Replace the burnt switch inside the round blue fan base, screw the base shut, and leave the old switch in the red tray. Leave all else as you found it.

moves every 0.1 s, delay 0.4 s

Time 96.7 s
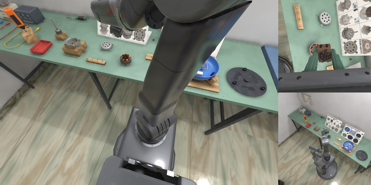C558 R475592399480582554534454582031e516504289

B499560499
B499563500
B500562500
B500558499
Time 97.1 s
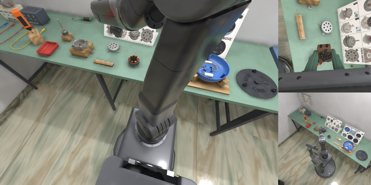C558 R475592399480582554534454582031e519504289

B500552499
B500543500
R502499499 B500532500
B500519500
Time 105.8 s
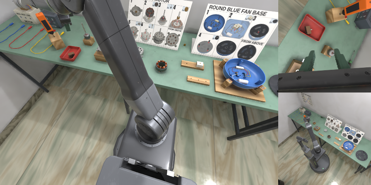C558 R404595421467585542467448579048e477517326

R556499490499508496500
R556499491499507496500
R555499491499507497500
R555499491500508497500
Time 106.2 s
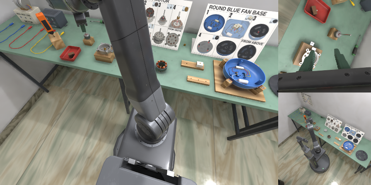C558 R430594417476587544474451583048e492510317

R556499491500508496500
R556499491500507496500
R555499491500507497500
R555498491500508497500
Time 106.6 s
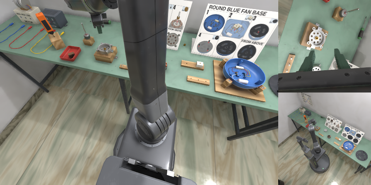C558 R454594412484588545482453586048e502506309

R555498491500508496500
R556499491501507496500
R556499491501507497500
R555498491501508497500
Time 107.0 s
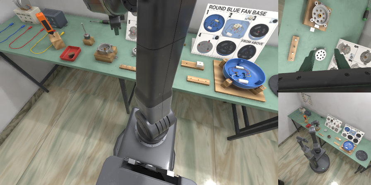C558 R475594409492589546488454588048e508505303

R555498492501508497500
R555499492501508496500
R555498492502507496500
R555498491502507497500
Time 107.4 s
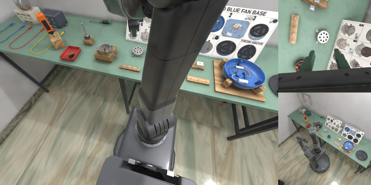C558 R498593404501588547496453588048e514504294

R556498491502508497500
R556499492502508496500
R555498492502507496500
R555498492502507497500
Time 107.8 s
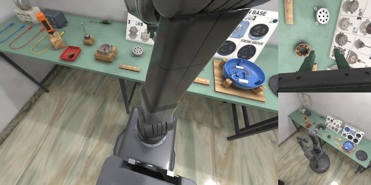C558 R522593400510587548503452587048e515504288

R555498492502508497500
R554498493502507496500
R546498493502506497500
R535498495502505498500
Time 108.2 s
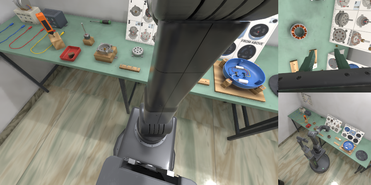C558 R545592396519585549511449585048e515504286

R523498497502503498500
hold
R502500500
hold
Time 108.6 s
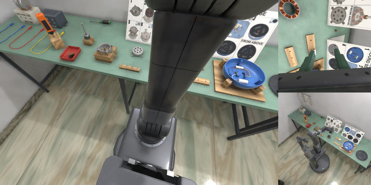C558 R567592392526583549517446582048e514504289

hold
hold
hold
R499500501
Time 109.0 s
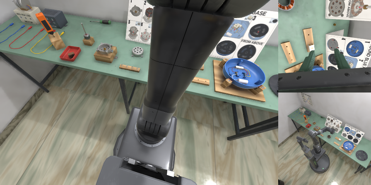C558 R573591391529582550518444581048e514504290

hold
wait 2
B500497500
B500488500
B499475500
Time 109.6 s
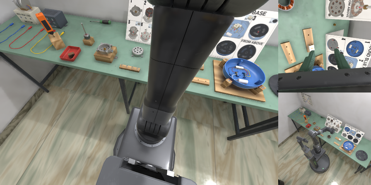C558 R573591391529582550518444581048e514504290

B499462501
B499451501
B499444501
B499439500
B499437500
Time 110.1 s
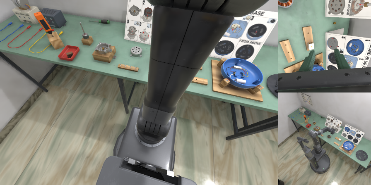C558 R573591391529582549518444581048e515504290

B499437501
B499441501
R499500500 B499449500
B499458500
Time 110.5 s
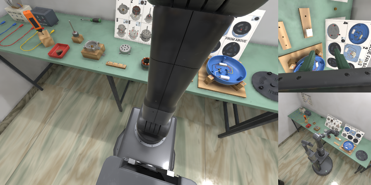C558 R573591391529582550518444581048e515504290

B499469501
B499482501
hold
hold
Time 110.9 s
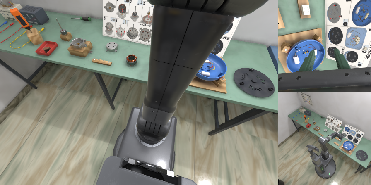C558 R573591391529582550518444581048e513504290

hold
hold
hold
hold
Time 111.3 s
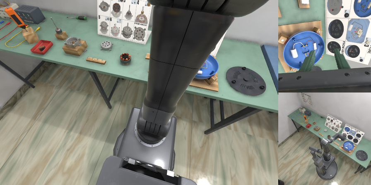C558 R572591391529582550518444581048e514504290

hold
R493509504497500502500
R486519510493500504500
R480529516489500506500
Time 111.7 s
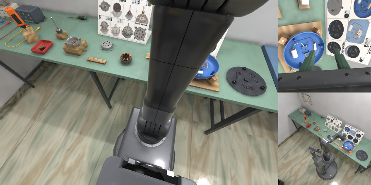C558 R573591391529582550518444581048e514504290

R475535518487500507500
R473538519486500508500
R472538519486501509500
R472538519486501509500
R472538519486500509500
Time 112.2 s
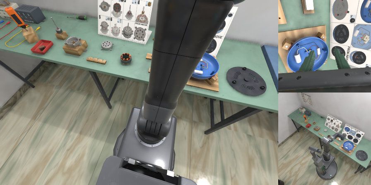C558 R568599395525588542521453586048e517504298

R473536518486500508500
R475533517487500508500
R480526513490500506500
R486518509493500504500
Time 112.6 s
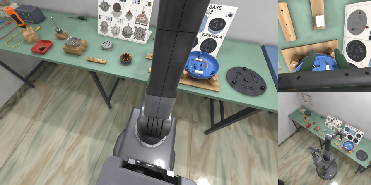C558 R556616404513597522527475593048e520508319

R492508504
R498502501499500501500
hold
hold
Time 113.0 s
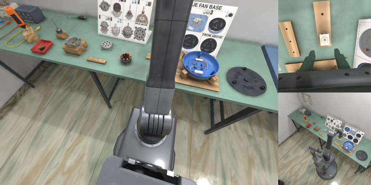C558 R546630411502600503528497596048e520515339

R500499499
hold
R500499498
R500498498
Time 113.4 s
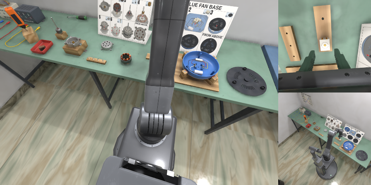C558 R544632412500600499529500596048e520517343

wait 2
R500500499
hold
R500505499
R500515500
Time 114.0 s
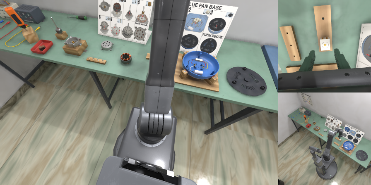C558 R544632412500600500529500596048e520517342

R499521500
R499520500
R500517499501500500500
R500513499
R500510499
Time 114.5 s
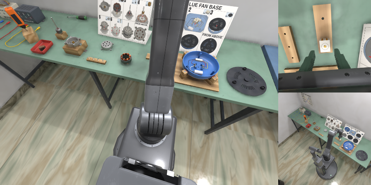C558 R544637412500600500529500596048e520518345

R500509499
R500508499
R500507500
R500505500
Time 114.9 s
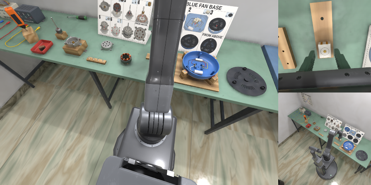C558 R544644413500600500529500596048e521521349

R500503499
hold
R500499499
hold
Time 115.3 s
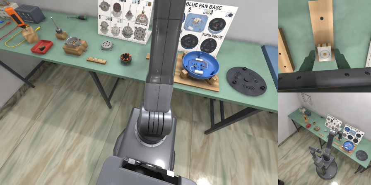C558 R544647413500600500529500596048e521522351

R500499500500500500460
R500499499500500500460
R500499499500500500460
hold
R500500499500500500469
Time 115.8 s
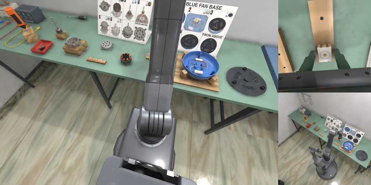C558 R544648413500600500529500596048e521523352

hold
R500492499
R500480499
R500466499
